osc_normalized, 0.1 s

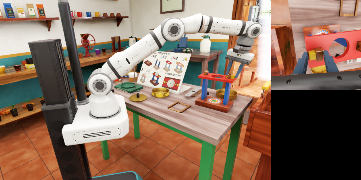R 739 -14 206, -13 16 -98, -62 76 21, 36. Base. Camera 127 -784 477, 11 93 -36, 99 -15 -6

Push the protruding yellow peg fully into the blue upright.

[0.000, 0.000, 0.000, 0.000, 0.000, 0.000, 0.17, 0.000, 0.000, 0.000]
